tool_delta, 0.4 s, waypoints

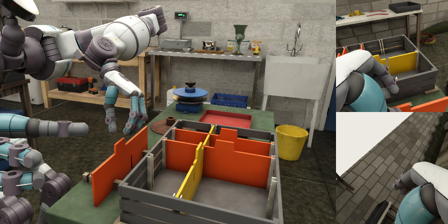R -146 159 314, 100 0 -5, -5 -13 -99, 119, tips 21 -14 152, 30 130 154, 6 130 155. L -128 290 681, -10 90 -42, -95 5 32, 29, tips 22 -34 153, 33 -82 155, 9 -83 154. Base. Camera 1232, 0 33 94, 100 -1 0

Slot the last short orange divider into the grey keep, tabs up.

R500500500t500500500i500500500 L494500524500500500492t500496500i500506500m500506500
